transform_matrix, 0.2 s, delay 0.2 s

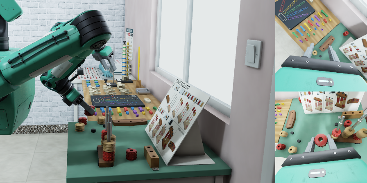R 395 41 160, 69 22 -69, 30 -95 -1, 42. L 468 369 294, 40 41 -82, 71 -70 0, 51. Camera 499 -1319 523, 6 98 -20, 100 -6 3
right matrix: 0.658 0.304 0.688 0.395 0.206 -0.953 0.224 0.041 0.724 -0.005 -0.690 0.160; gripper: 0.042
left matrix: 0.576 0.712 0.402 0.468 0.582 -0.702 0.409 0.369 0.573 -0.002 -0.819 0.294; gripper: 0.051

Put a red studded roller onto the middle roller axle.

right matrix: 0.687 0.133 0.715 0.433 0.095 -0.991 0.094 -0.011 0.721 0.003 -0.693 0.222; gripper: 0.032
left matrix: 0.576 0.712 0.402 0.468 0.582 -0.702 0.409 0.369 0.574 -0.002 -0.819 0.294
